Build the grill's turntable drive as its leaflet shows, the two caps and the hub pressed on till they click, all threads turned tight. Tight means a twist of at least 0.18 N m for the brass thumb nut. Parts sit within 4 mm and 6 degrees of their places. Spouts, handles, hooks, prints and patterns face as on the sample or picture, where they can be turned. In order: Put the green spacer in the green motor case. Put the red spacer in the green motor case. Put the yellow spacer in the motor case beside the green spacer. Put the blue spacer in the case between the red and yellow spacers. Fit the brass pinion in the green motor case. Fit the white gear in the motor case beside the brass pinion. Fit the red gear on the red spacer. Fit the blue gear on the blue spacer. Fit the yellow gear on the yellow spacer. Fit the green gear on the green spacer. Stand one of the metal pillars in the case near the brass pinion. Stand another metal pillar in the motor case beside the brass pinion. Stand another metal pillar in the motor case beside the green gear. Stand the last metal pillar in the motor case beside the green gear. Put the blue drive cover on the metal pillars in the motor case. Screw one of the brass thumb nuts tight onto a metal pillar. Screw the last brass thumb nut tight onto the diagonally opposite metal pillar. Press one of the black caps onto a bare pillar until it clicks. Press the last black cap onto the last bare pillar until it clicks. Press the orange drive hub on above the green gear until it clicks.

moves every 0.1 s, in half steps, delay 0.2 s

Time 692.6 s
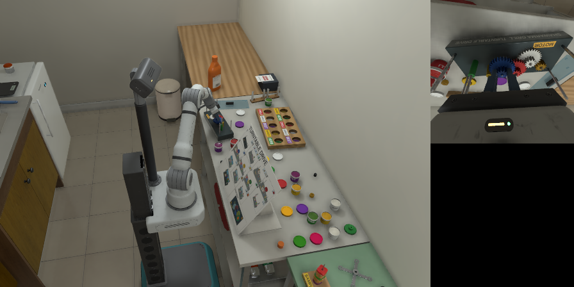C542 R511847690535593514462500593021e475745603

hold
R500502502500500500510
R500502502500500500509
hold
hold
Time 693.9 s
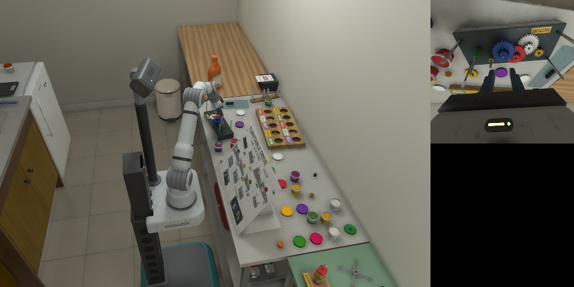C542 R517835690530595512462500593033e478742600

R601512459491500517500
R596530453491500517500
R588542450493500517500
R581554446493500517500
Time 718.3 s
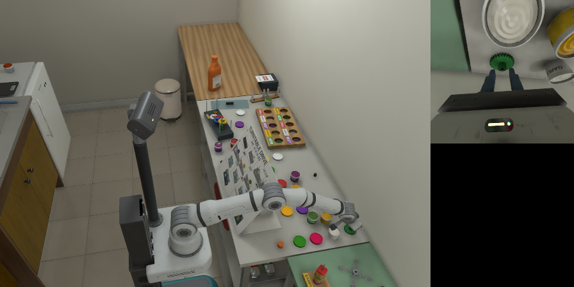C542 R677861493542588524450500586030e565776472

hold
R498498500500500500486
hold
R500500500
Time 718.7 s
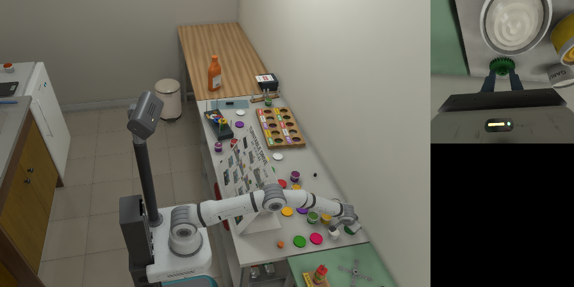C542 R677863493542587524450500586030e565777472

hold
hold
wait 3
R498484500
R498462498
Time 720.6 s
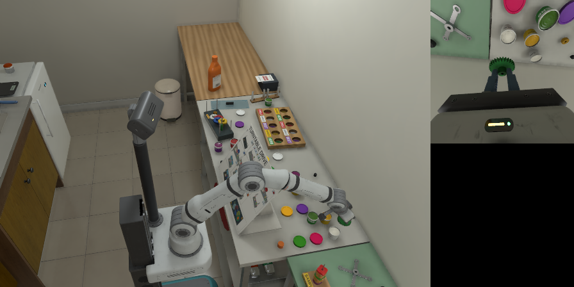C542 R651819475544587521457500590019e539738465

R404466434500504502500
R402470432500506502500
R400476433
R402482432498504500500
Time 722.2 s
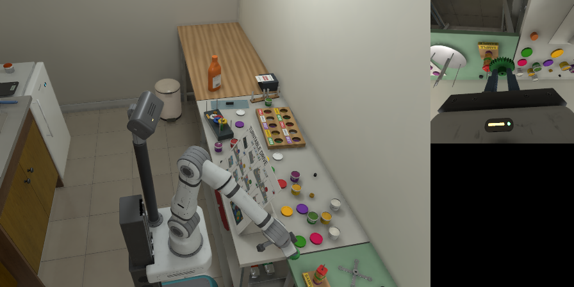C542 R584812430546588516467500594019e486713458

hold
B499500497
R500500498 B496500493
B493500486
B490500478
B487500470
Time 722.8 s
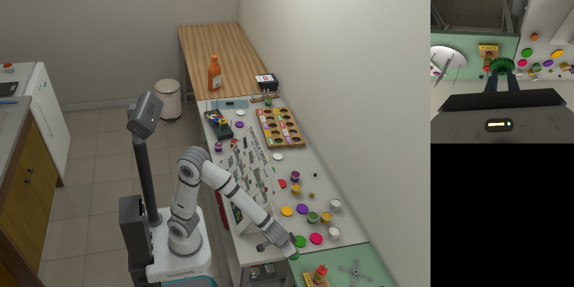C542 R583812430545588516467500594019e485713458

B483500462
R500500498500502500500 B480500454
B477501446
B474501437
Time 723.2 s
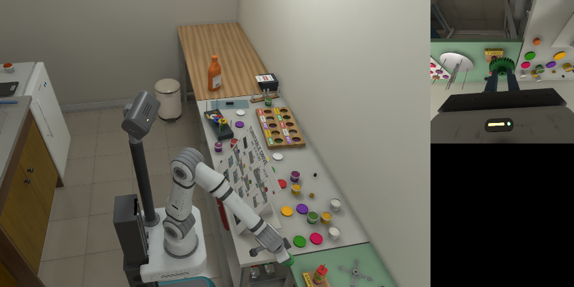C542 R576812422546588514472500596019e480713456

R500500498 B472501430
B469501424
B467502417
B464502408
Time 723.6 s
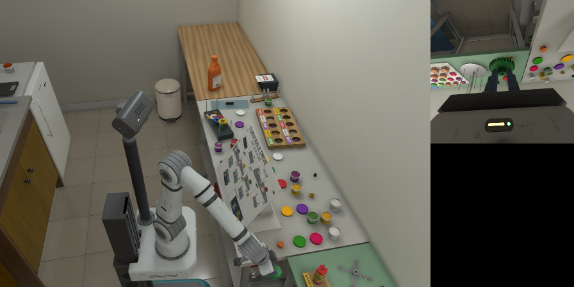C542 R560812408547588508483500599019e470713452

B462503402
B460504395
R499500498 B458504390
B456505387
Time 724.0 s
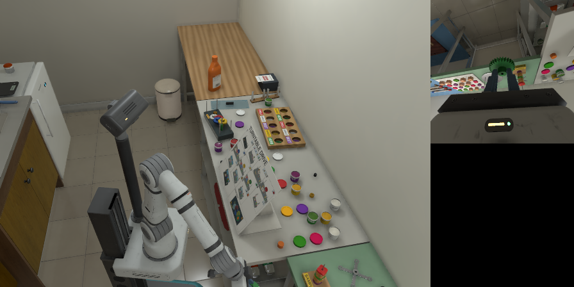C542 R536812391548588500499500600019e454713449

B454505383
B452506379
B451507374
R498498501 B450508371
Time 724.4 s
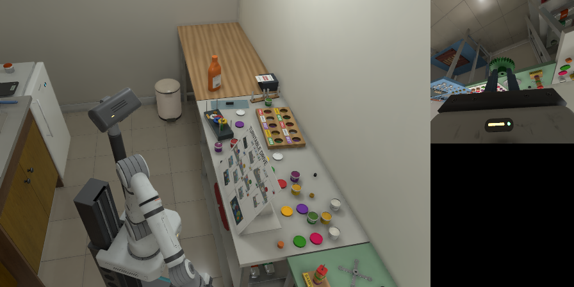C542 R502812374547588490520500598019e434713448

B449508369
B447511366
B445512367
B447508374
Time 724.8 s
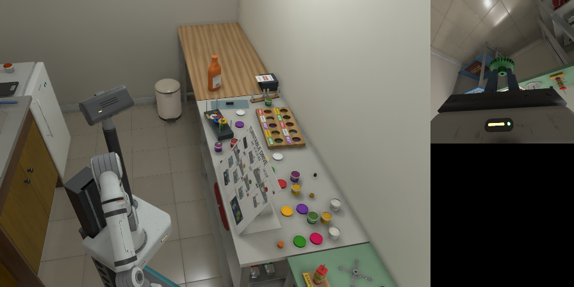C542 R458812362543588479543500590019e411713451

B448508375
B444513380
R502494514498500499500 B443513387
B446505399
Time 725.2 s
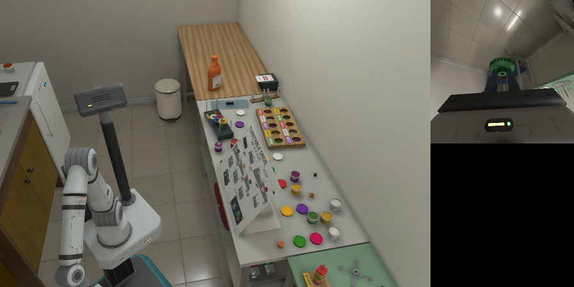C542 R404813361535588468569499573019e387713461

B445507393
B443512397
B447506405
B451502406
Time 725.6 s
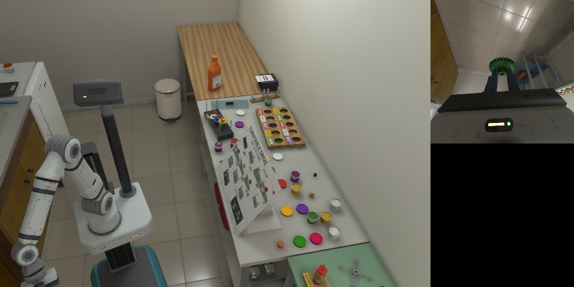C542 R356813378525588459586499551019e367713478

B451507405
B451510408
B456504416
B457505414
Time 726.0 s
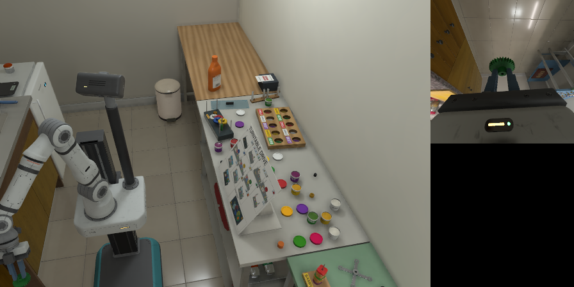C542 R319812406515587454596499528019e353713499

R489508488 B455510423
B456508431
B460502438
B463504431
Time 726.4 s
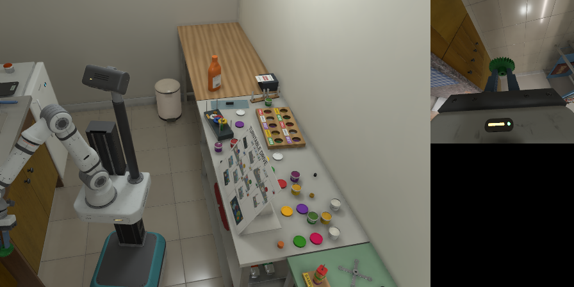C542 R292811436503587451600500506019e345713519

B465507435
R517492507 B468505440
B472503444
B473506450
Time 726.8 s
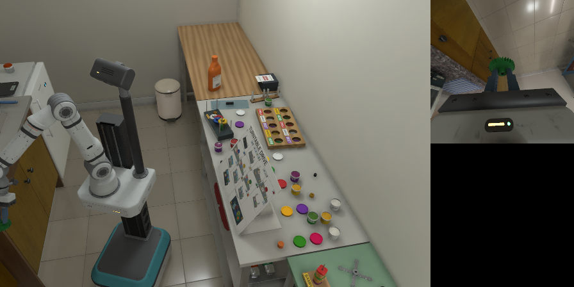C542 R276811465494587451599500488019e343713538

B474507457
B477504463
R495502497 B480504466
B482505471
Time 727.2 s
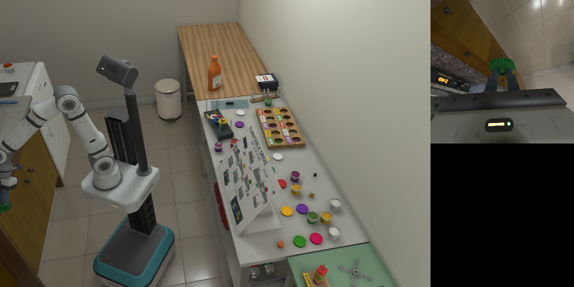C542 R265811488487587453597500474019e342713551

B485505476
B489505480
B492505484
R500502497 B494505489
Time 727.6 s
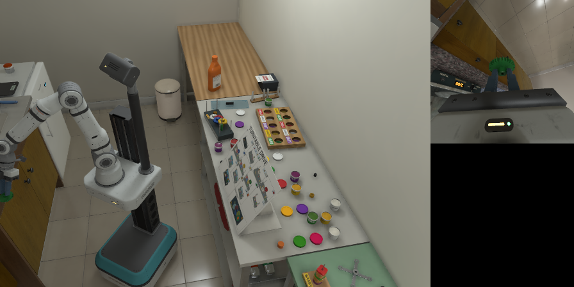C542 R261811500484587454595500468019e344713560

hold
hold
hold
hold
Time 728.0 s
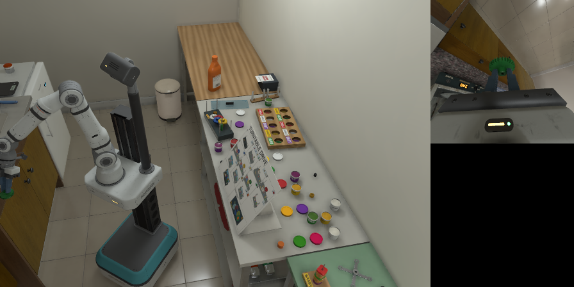C542 R260811504483587454594500466019e344713562

hold
hold
hold
B499500501
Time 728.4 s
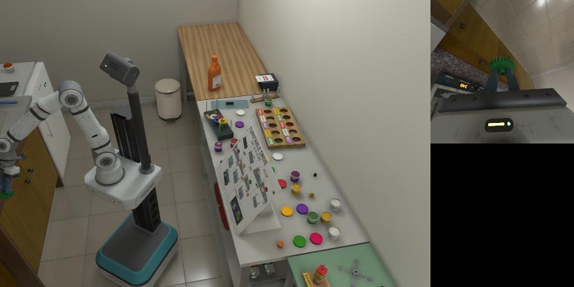C542 R260812503483587454594500466019e344713562

B497500503
B493500507
B488500513
B484500521
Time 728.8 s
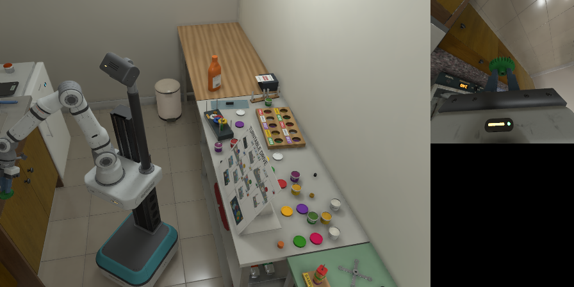C542 R260812504483587454594500466019e344713562

R501498501 B481499530
B477499540
R501500499 B473498547
B469498554
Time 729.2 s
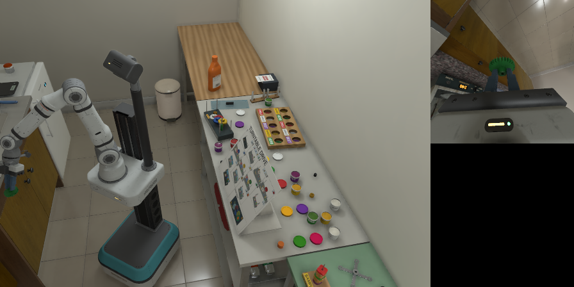C542 R265812508484587454595500467019e347713567

B465497561
R502500499 B462497567
B459496572
B456496576
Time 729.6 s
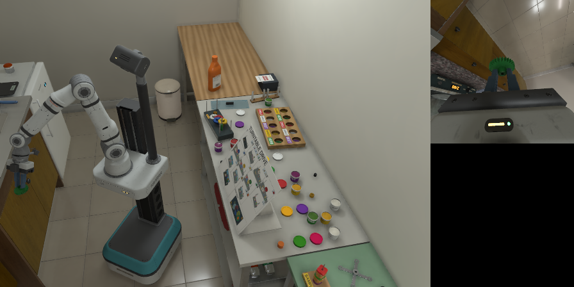C542 R276812511488588453597500475019e353713576

B452494581
B450494582
B447493584
B446493586
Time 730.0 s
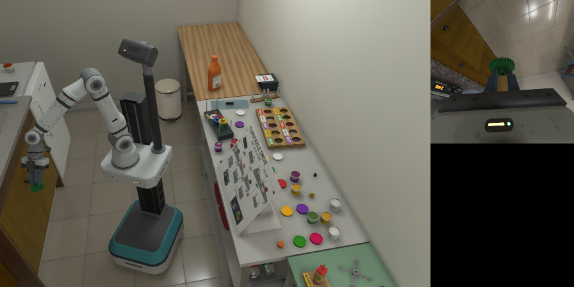C542 R294812516494588452599500488019e361713591

R502500499 B443492589
B441492588
B440492588
B439491590
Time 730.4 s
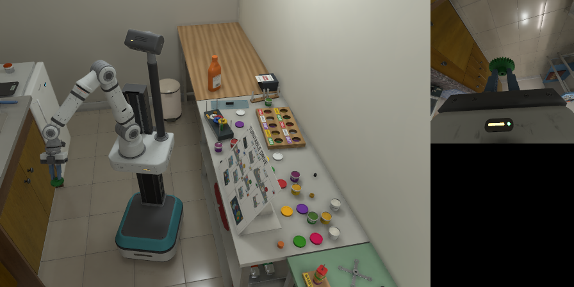C542 R315812525502587452600500505019e368713610

B437490590
B436490590
B436491586
B437491583
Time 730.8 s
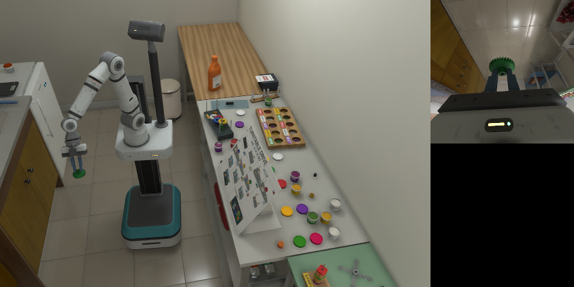C542 R338812540512588453597500524019e373713632

B436489582
B436490578
B437491574
B438491574
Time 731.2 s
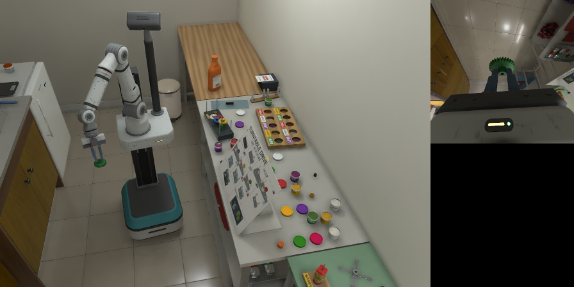C542 R358812559521588456590500544019e374713657

B437489572
B440491567
R500500498 B442493565
B442491562
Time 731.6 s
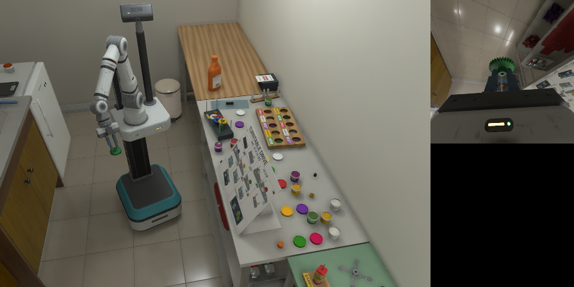C542 R372811582529587461580500560019e369713681

B443491557
B447493553
B449493552
B450491548
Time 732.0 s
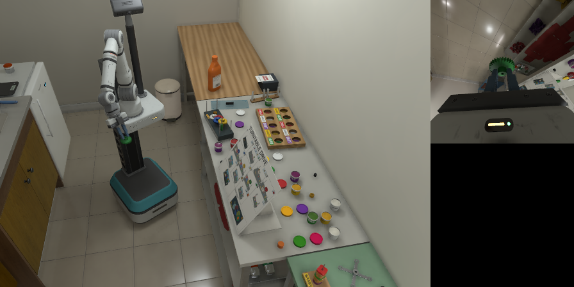C542 R382811604536587467568500573019e362713701

B453493545
R498500499 B457495541
B459493537
B462493534
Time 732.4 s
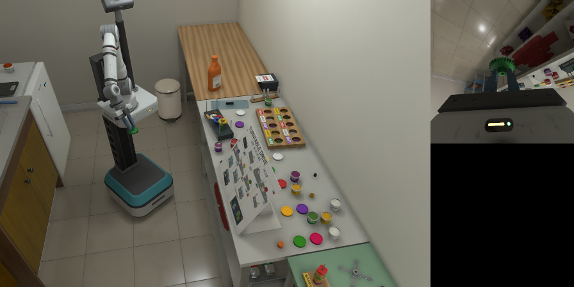C542 R388811624541587473556500583019e353713717

R491498499 B466494530
B470494526
B473494520
B478494516
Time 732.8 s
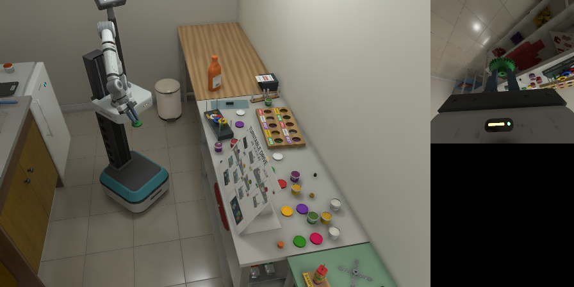C542 R390812639543587477547500588019e344713729

R500500497 B482494514
B486494511
B490494507
B495494504
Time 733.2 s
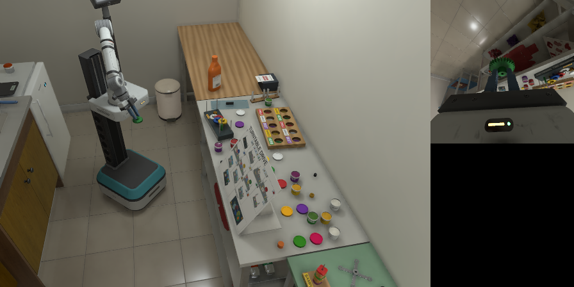C542 R389811647544587479543500590019e338713735

hold
hold
hold
hold
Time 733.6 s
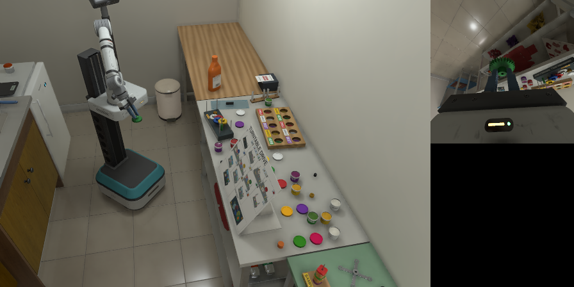C542 R388812648544587480542500591019e336713737

hold
hold
B502500502
B506500507
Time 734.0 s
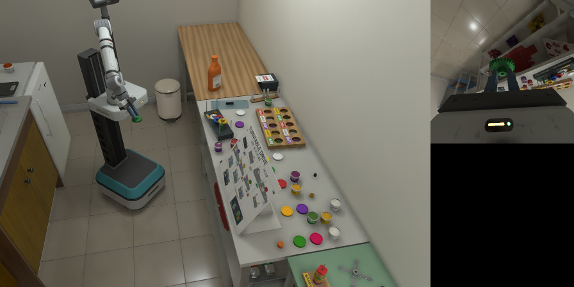C542 R388811648544587480542500591019e336713737

B512500516
B520501529
R503500500 B527501544
B533502558
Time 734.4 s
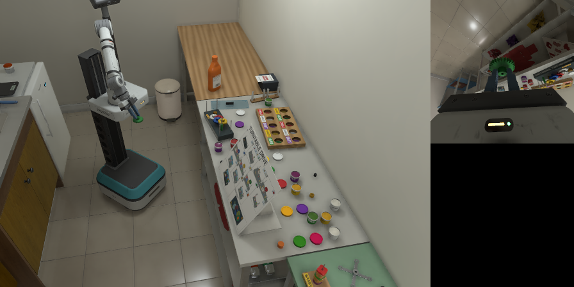C542 R390811647544587480542500591019e338713735

R504500501 B538503572
B544505584
R504502501 B549507592
B553507598
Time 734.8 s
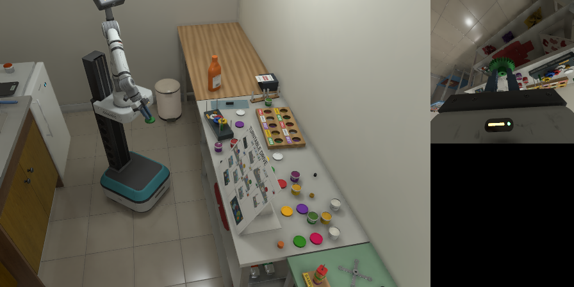C542 R411811646546587483534500594019e350713731

B555508600
B557510602
B558512600
B557512596
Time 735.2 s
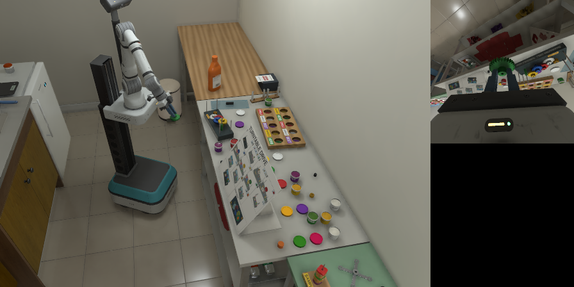C542 R449811655548587492516500599019e372713727

B557515590
B556517576
B550513563
R494498494 B544513554
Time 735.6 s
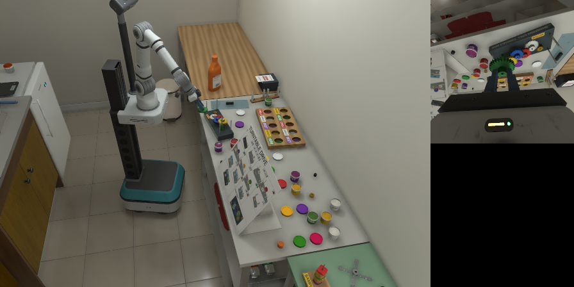C542 R491811677549587504492500600019e399713728

B540516539
B533517536
B526517533
B521518523
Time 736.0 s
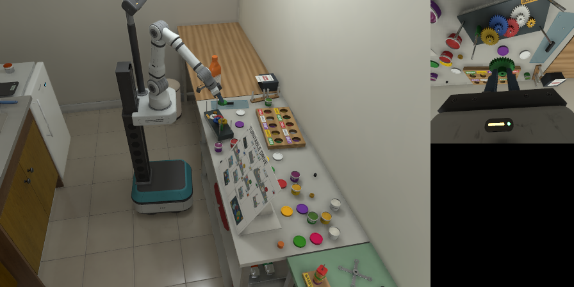C542 R519812696547588512476500597019e421713731

B515520511
R500500504 B508520503
R495498494
hold
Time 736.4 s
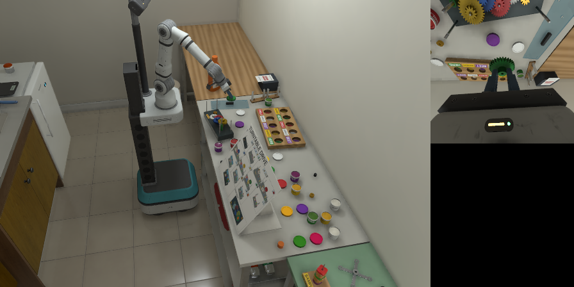C542 R531812706546588515468500595019e432713734

hold
hold
hold
hold
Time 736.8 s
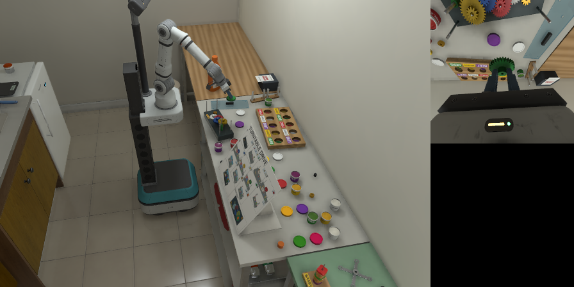C542 R530811705546587515469500595019e432713734

hold
hold
hold
hold
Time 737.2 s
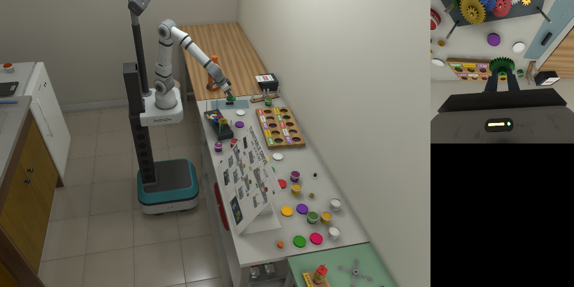C542 R530811705546587515469500595019e432713734

R495500486 B500500500
R487500469
R476500442
R466502421
R460508406
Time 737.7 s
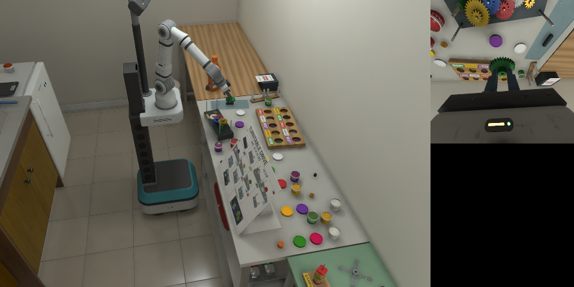C542 R529811701546587515469500595019e432713734

R458516402
R463530411
R468542427
R481544456
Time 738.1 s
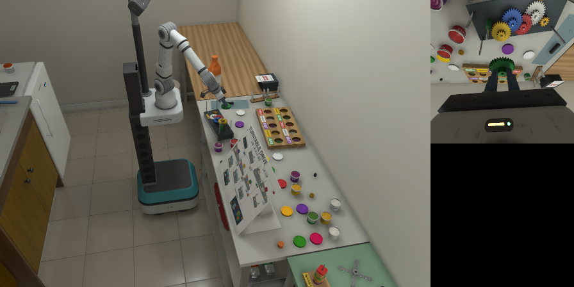C542 R521813683546587516469500595019e434714728

R490534479
R497520494
R498508498
R500502500
